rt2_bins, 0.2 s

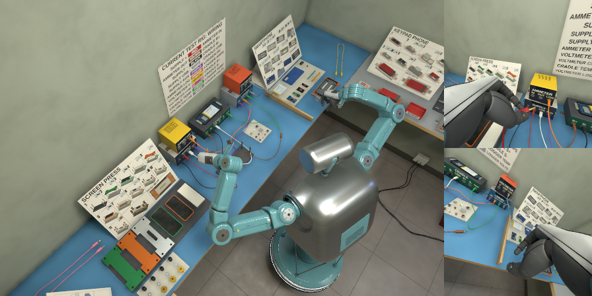R 469 -309 223, 0 4 -100, 100 -7 -1, 11, tips 15 29 124, 15 65 125, 6 44 74. L 540 386 277, 55 -33 -77, -51 -86 0, 1, tips 16 -34 124, 16 -55 126, 6 -45 63. Base. Camera -104 716 1474, 45 -29 -85, -55 -83 -1

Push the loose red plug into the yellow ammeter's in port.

0 128 128 128 128 128 128 227 128 128 128 128 128 128 128 128 128 136 146 110 134 137 144 255 128 128 128 127 127 128 128 128 128 128 128 128
